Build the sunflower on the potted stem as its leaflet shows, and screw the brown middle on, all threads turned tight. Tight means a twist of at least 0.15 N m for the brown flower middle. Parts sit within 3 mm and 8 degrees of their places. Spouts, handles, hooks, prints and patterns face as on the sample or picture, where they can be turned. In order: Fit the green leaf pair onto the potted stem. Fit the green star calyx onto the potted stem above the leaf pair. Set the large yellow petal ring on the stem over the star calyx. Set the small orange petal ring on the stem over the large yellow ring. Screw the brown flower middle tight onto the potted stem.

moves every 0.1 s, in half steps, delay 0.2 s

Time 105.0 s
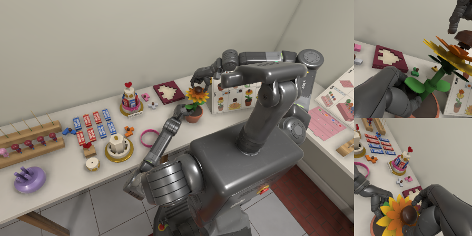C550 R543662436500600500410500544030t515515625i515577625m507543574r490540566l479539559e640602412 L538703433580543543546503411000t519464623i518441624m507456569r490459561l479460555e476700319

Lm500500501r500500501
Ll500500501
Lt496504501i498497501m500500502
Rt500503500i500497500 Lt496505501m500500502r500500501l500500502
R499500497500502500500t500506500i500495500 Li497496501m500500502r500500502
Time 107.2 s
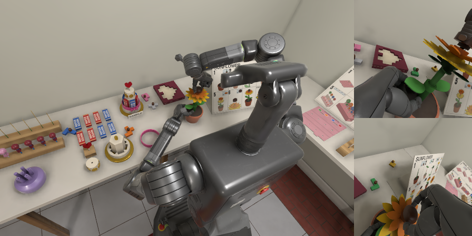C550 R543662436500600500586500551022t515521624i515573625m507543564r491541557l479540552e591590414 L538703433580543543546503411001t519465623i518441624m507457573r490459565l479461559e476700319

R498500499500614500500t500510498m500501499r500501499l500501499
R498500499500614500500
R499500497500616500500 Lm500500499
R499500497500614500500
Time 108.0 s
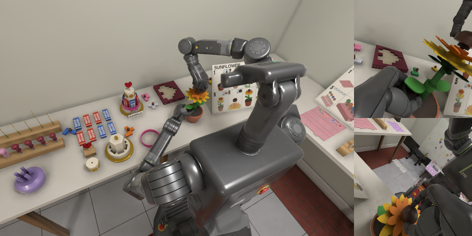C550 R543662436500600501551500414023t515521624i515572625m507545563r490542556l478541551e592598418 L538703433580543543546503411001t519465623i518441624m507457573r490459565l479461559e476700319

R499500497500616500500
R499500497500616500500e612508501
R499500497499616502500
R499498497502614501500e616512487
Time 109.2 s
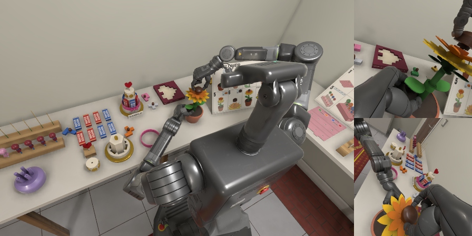C550 R543662436500600500401500489023t514520624i515572625m507545563r490542556l478541551e635594411 L538703433580543543546503411001t519465623i518441624m507457573r490459564l479461559e476700319

hold
hold
R498496499
R498494499
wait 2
R498496496500498500500t501506499i500494499
R498496496500490500500t500501500i500499500
R499496497500472500500t500499500i500501500
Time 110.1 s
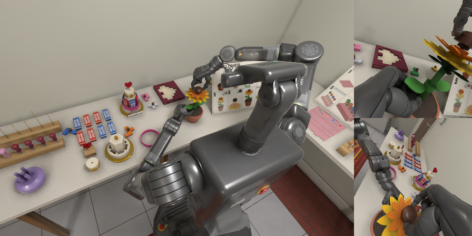C550 R543662436500600500401500489023t515520624i515572625m507545563r490542556l478541551e634594411 L538703433580543543546503411001t519465623i518441624m507457573r490459564l479460558e476700319

R498498499501450498500t500499500i501502500
R498504499499422497500t499498500i500502500
R498506496499398497500t500497500i500502500
R498504496498386499500i500502500 Lt496503501
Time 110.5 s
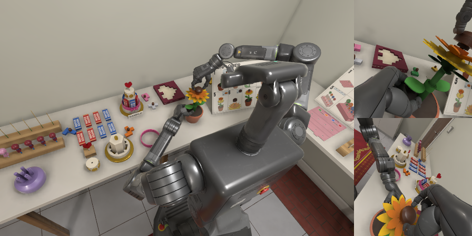C550 R543661436500600501409501458026t515519624i515575625m507545563r490542556l478541551e630599415 L538703433580543543546503411001t519465623i518441624m507457573r490459564l479460558e476700319

R498502496500380500500m500499503r500499502l500499501 Lm500500499
R499502497498380499500i500501500m500499506r500499504l500499503
R499504497498380499500i500501500m500500507l501498506
R499504497499380497500m500500506r500499506l500500504e397514505 Lt496504501
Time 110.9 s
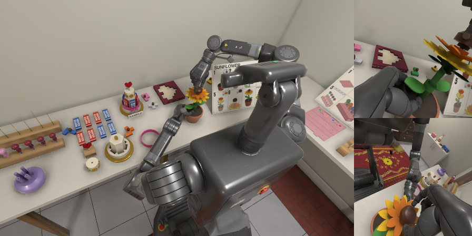C550 R543661436500600501457501410029t515516624i515576625m507544564r490541557l478541551e612605421 L538703433580543543546503411001t519465623i518441624m507457572r490459564l479460558e476700319

R499504497501380498500m499500505l500500502 Lm500500501
R498502496501380498500m499499504r500499505l500500502e419480486
R499502497501380498500r500500502e435464479
R498500499504380498500m500500501r500500502e451448473 Lr500500501l500500501
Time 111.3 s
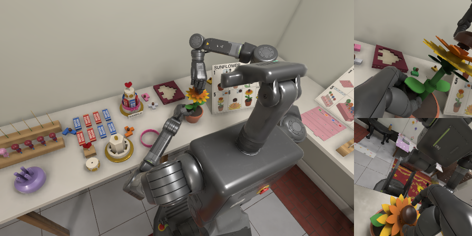C550 R543661436499600500536500407030t515516624i515577625m506544572r490540564l478540556e594605420 L538703433580543543546503411001t519465623i518441624m507457572r490459564l479460558e476700319

R500500500501380498500l501500502
R501502498501382498500
R499502497501382498500
R498502499500380500500l500499501
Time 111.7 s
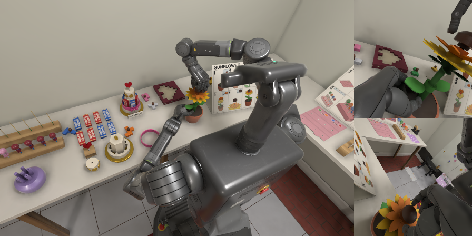C550 R543661436500600500593500462029t515516624i515577625m506544574r490540566l479540558e586596416 L538703433580542543546503411001t519465623i518441624m507457573r490459565l479460559e476700319

R497500498500380500500
R498502499500382500500
R498502499500382500500e580484502
R498502499500380500500
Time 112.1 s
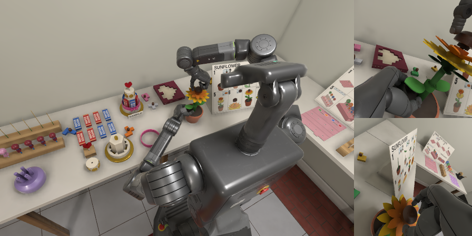C550 R543661436500600500591500541029t515516624i515577625m506544574r490540566l479539560e593591415 L538703433580542543546503411001t519465623i518441624m507457573r490459565l479460559e476700319

R499500497501380498500 Lm500500501
R498500496501382498500
R498500496500382500500e628526497
R499502497500382500500
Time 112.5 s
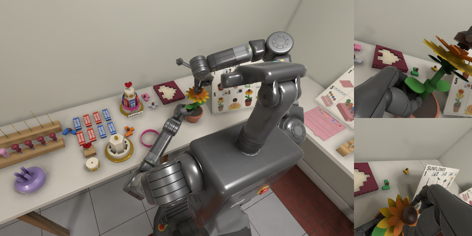C550 R543661436500600500532500595029t515516624i515577625m506544574r490540566l479539560e611590415 L538703433580542543546503411001t519465623i518441624m507457573r490459565l479460559e476700319

R499502497500384500500
R500502500500390500500
R499502502500398500500e592548483
R499502502499412502500
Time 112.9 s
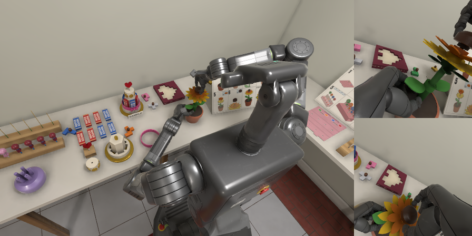C550 R543661435501600500455500589029t515516624i515577625m506544574r490540566l479539560e632596413 L538703433580543543546503411001t519465623i518441624m507457574r490459565l479460559e476699319

R497502501499426502500
R497502501499448502500
hold
hold
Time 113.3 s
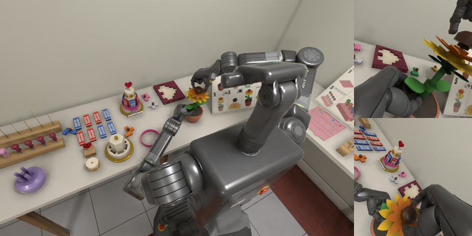C550 R543661436500600500413500550029t515516624i515577625m506544574r490540566l479539560e640602412 L538703433580543543546503411001t519465623i518441624m507457574r490459565l479460559e476700319

R498502496500500500500
hold
Rt500503500i500498500
R499506497500502500500t500505500i500495500
R500508496498506499500
R500508496498514499500t500499500i500496500
